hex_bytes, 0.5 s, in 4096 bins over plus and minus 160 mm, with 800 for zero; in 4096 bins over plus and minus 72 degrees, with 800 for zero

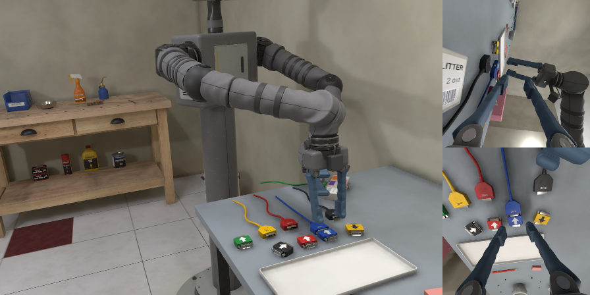R 236 427 810, 4 99 -12, 93 0 36, 47. L 258 405 949, -12 0 -99, 0 -100 0, 38. Camera 492, -2 29 96, 100 6 0

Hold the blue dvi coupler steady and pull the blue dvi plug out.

8287E99E07F27F87F39FA800800800800800800B11
